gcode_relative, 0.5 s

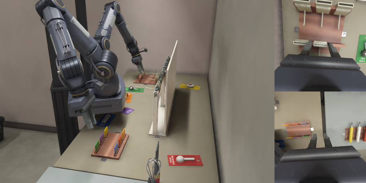R -27 -502 224, 23 -11 -97, -40 -91 0, 24. L 399 501 73, 32 -14 -94, -41 -91 0, 59. Base. Camera -27 -1351 717, 19 90 -40, 98 -21 0

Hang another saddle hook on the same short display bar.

T2 G91 G1 X-0.1 Y-0.7 Z-0.7 A0.0 B0.0 C0.0 S30.3
